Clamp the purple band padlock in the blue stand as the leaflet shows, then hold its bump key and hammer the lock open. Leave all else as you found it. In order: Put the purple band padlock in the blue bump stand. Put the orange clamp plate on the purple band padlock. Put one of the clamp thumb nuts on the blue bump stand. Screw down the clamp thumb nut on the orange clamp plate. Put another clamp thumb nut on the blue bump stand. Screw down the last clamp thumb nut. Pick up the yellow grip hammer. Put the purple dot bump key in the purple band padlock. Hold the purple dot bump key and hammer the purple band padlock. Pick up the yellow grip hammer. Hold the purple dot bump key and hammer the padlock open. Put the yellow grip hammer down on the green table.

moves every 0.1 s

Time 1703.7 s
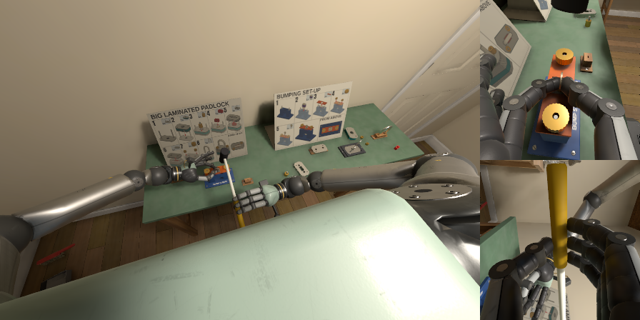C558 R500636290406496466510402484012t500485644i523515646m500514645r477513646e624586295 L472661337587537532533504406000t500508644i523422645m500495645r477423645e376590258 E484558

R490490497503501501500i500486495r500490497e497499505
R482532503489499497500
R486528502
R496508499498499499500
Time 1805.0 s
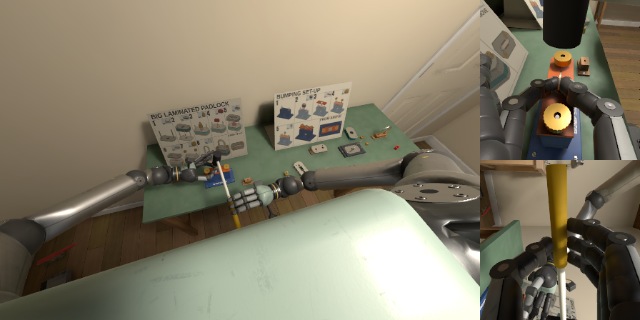C558 R495644290407498464506401491011t500485645i523515646m500514647r477513646e620589299 L472661337591530528529503404000t500507644i523418644m500494646r477414642e378594257 E484558

L499500499500502500500
L499500499500504500500
hold
L500500499
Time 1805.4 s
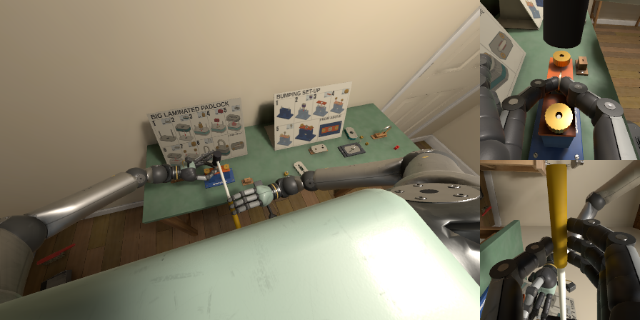C558 R495644290407497464506401491011t500485645i523515646m500514647r477513646e620589299 L472661337592530525525503403000t500507644i523418644m500494646r477414642e379594259 E484558

hold
hold
L500500499500502500500
L500500500500504500500
hold
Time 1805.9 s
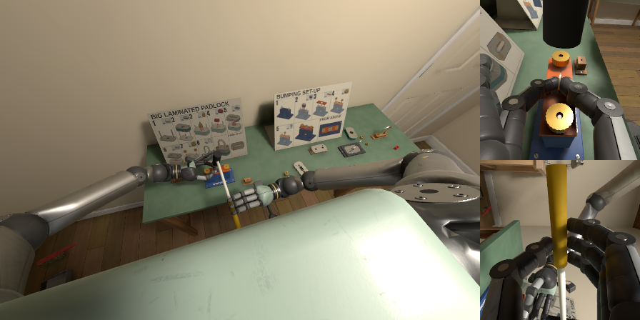C558 R495644290407498464506401491011t500485645i523515646m500514647r477513646e620589299 L472661337593530523523503403000t500507644i523418644m500494646r477414642e380593261 E484558

hold
L500500499500502500500
L499500499500504500500
hold
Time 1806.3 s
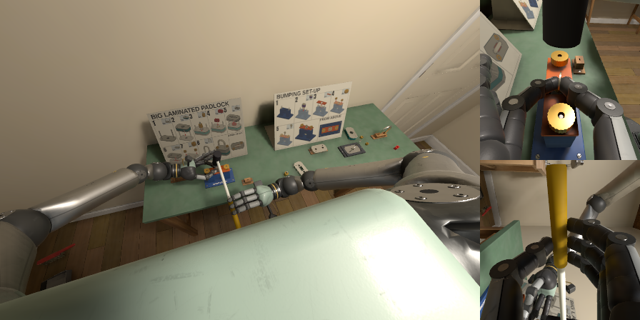C558 R495644291407498464506401491011t500485645i523515646m500514647r477513646e620589299 L472661338593530519519503402000t500507644i523418644m500494646r477414642e380593262 E484558

hold
L500500499
hold
hold
L500500500500502501500
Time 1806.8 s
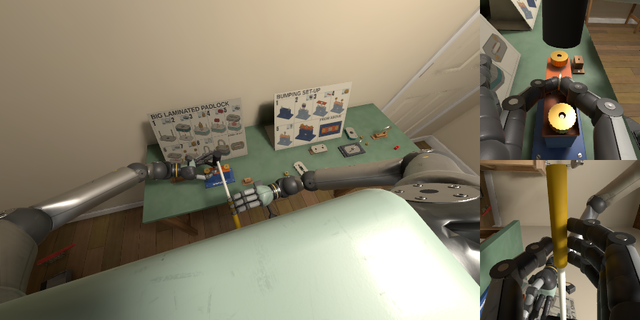C558 R495644290407498464506401491011t500485645i523515646m500514647r477513646e620589299 L472661338594530518518503402000t500507644i523418644m500494646r477414642e380593263 E484558

L500500500500504501500
hold
hold
L500500498500496500500e497500496
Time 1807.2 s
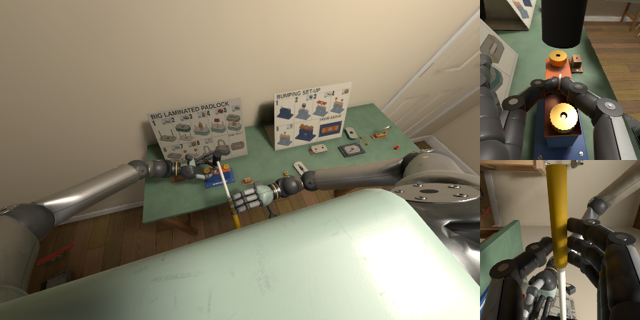C558 R495644290407498464506401491011t500485645i523515646m500514647r477513646e620589299 L472661338594531516516503401000t500507644i523418644m500494646r477414642e381592265 E484558

L500500498500493500500
L500500498500495500500
hold
hold
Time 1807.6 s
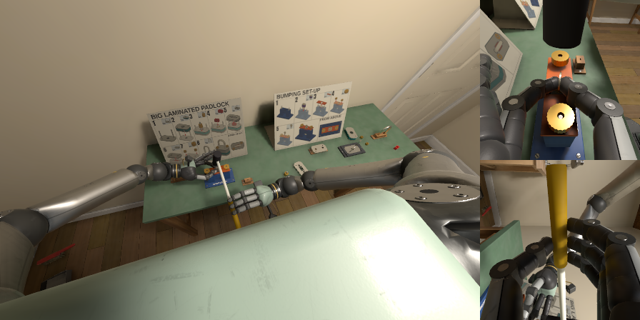C558 R495644290407498464506401491011t500485645i523515646m500514647r477513646e620589299 L472661337593531521521503402000t500507644i523418644m500494646r477414642e380592262 E484558

L500501498500496500500
L500500497500492500500
L500500498500494500500
Lt500480489m500532479
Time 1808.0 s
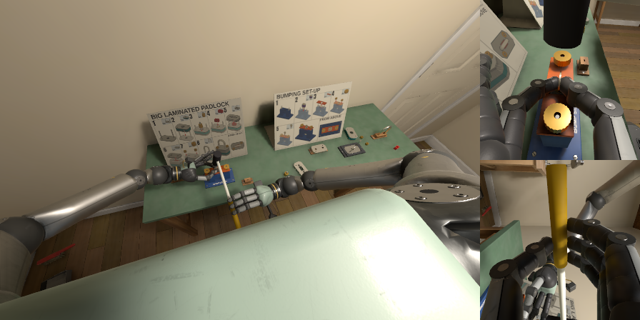C558 R495644291407498464506401491011t500485645i523515646m500514647r477513646e620589299 L472661337591531528528503404000t500507644i523418644m500494646r477414642e378594258 E484558

hold
hold
L500500498500497500500
L500500498500494500500
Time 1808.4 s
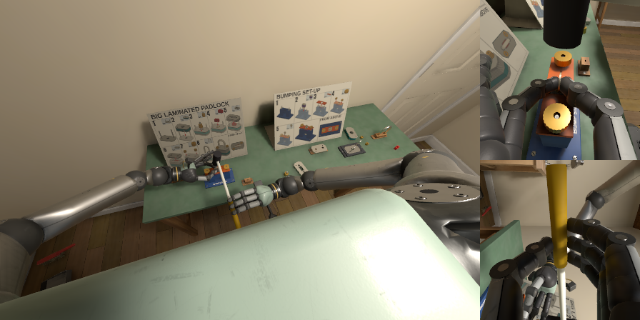C558 R495644290407498464506401491011t500485645i523515646m500514647r477513646e620589299 L472661337590531530531503405000t500507644i523418644m500494646r477414642e378594257 E484558

hold
hold
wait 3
L500501498
L500502498
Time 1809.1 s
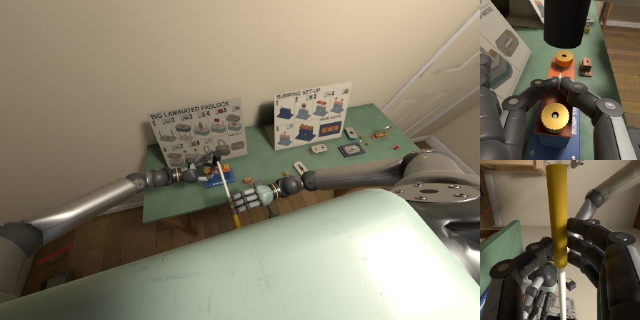C558 R495644291407498464506401491011t500485645i523515646m500514647r477513646e620589299 L472661337590531532533503406000t500507644i523418644m500494646r477414642e378595255 E484558

Rm500488495r500490496 L500504499
hold
hold
L499502499500502500500
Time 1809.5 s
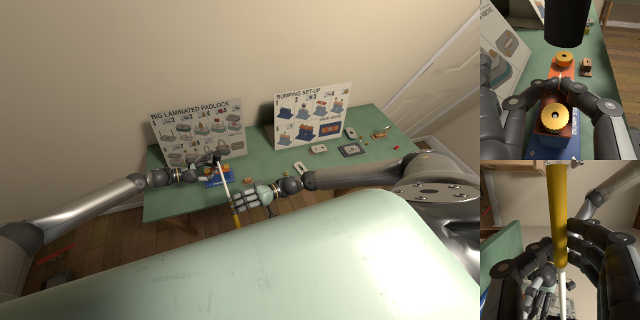C558 R495644291407498464506401491011t500485645i523515646m500514646r477513646e620589300 L472661338590530532533503406000t500507644i523418644m500494646r477414642e378595256 E484558

L499500499500504501500
L499500500499505501500
L500500500500505500500
L500500499500503500500
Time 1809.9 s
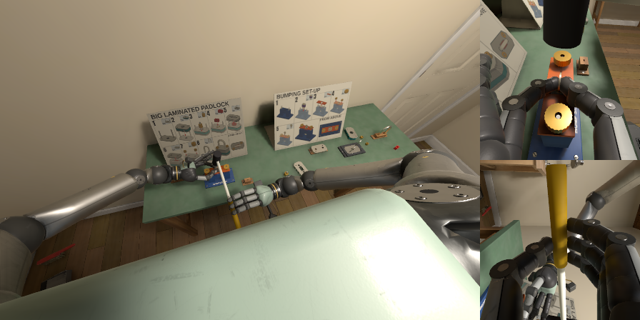C558 R495644291407497464506401491011t500485645i523515646m500514646r477513646e620589299 L472661337592530526526503404000t500507644i523418644m500494646r477413642e379593259 E484558

hold
hold
R502481495507502501500
R501463491513503502500
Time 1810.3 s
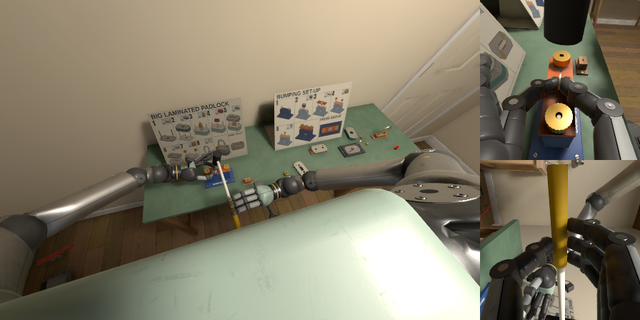C558 R496641290406498465506401487011t500485645i523515646m500514646r477513646e621586298 L472661337592531525525503403000t500507644i523418644m500494646r477413642e379593259 E484558

R489459489514503503500
R478464491512502504500
R482478495507501503500
R494499499501500501500
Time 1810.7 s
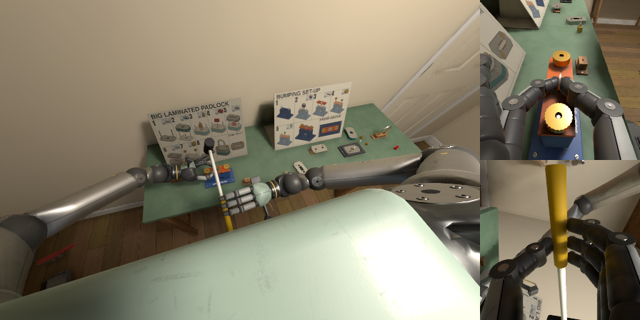C558 R490626287405500468510405471011t500485645i523515646m500514646r477514646e624583298 L472661337592531525525503403000t500507644i523418644m500494646r477413642e379593259 E484558

R509539506488498496500
R520575511476496492500e481527505
R524590514471496490500e472536506
R520549509484498494500
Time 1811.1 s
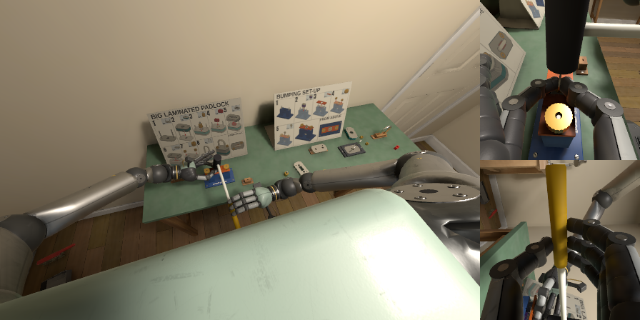C558 R496653291407499463501400501011t500485645i523514645m500514646r477515646e616593300 L472661337592531525526503403000t500507644i523418644m500494646r477413642e379593259 E484558

R515474499509501502500i500490496r500486495
R512421492526504508500i500494497r500482493
R503433492521503507500i500488495r500489495
R486496497501500500500
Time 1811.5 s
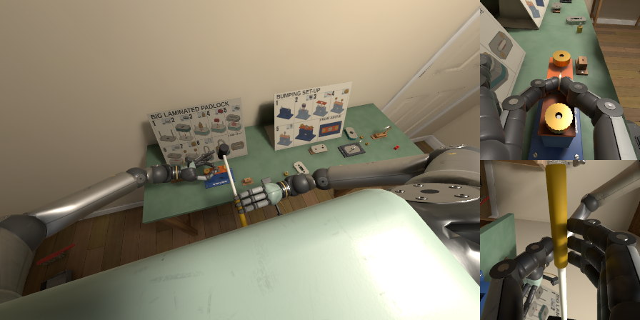C558 R501634290406500466507402480011t500485645i523515646m500514646r477514646e627579296 L472661338592531525526503403000t500507644i523418644m500494646r477413642e378593260 E484558

R478533502489498497500
R485525502491499498500
R496507500
R501500497
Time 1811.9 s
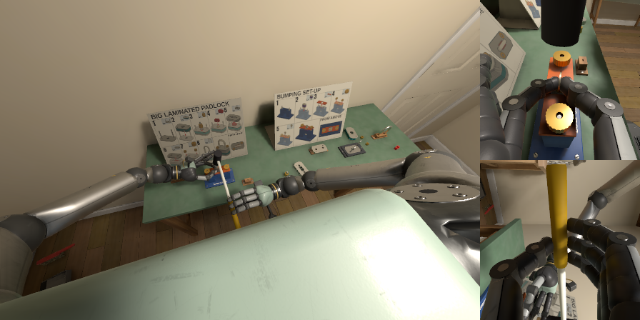C558 R495643290406499465504400491011t500485645i523515646m500514646r477514646e621588298 L473661337592531525525503403000t500507644i523418644m500494646r477413642e379593259 E484558

hold
hold
L500501501500509500500
L500501502500517500500
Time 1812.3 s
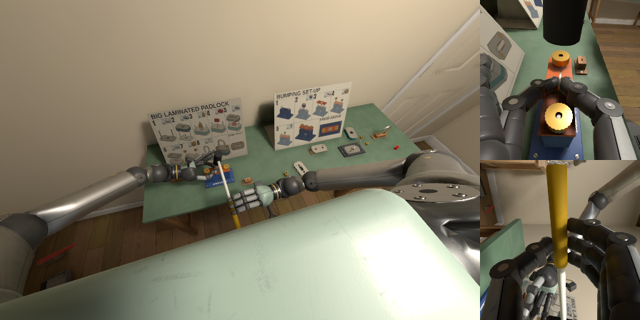C558 R495643291406500465504401491011t500485645i523515646m500514646r477514646e621588299 L472661338593531521521503402000t500507644i523418644m500494646r477413642e380593262 E484558

L500500502500513500500
L500500500
hold
hold
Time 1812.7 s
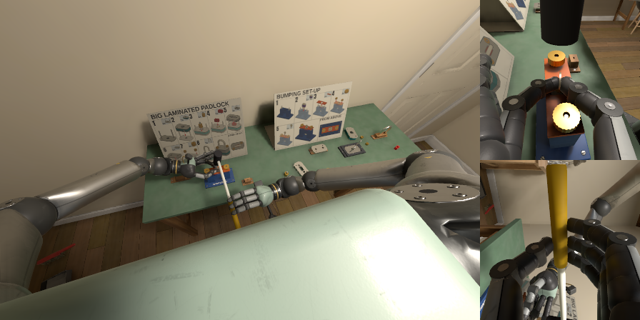C558 R495643290406499465504401491011t500485645i523515646m500514646r477514646e620588298 L472661338595530510510503401000t500507644i523418644m500494646r477413642e383590268 E484558

L501501496500487500500
R500500499501500500500 L501501495500475500500e482516454
R499499498 L500502495500480500500
L500504497
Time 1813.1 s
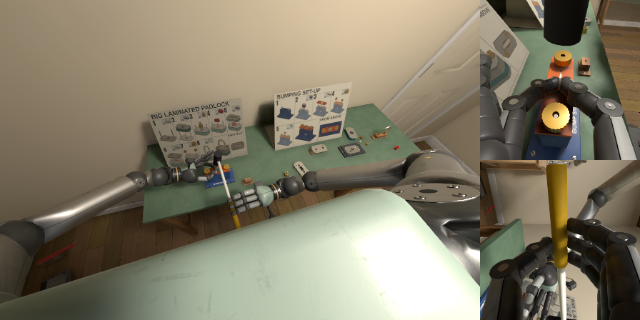C558 R495643290406500465504401490011t500485645i523515646m500514646r477514646e621588299 L472661337590530532532503405000t500507644i523418644m500494646r477413642e378595256 E484558

hold
hold
L500502499499503501500
L499500500499506501500
